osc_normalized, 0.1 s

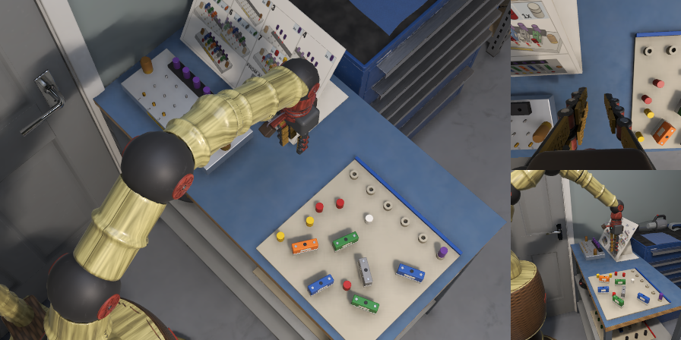R 666 158 121, 0 1 -100, 10 -100 -1, 29. Camera 185 -400 1658, 22 33 -92, 80 -60 -3

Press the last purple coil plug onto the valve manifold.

[0.046, -0.146, -0.008, 0.000, 0.000, 0.000, 0.57]
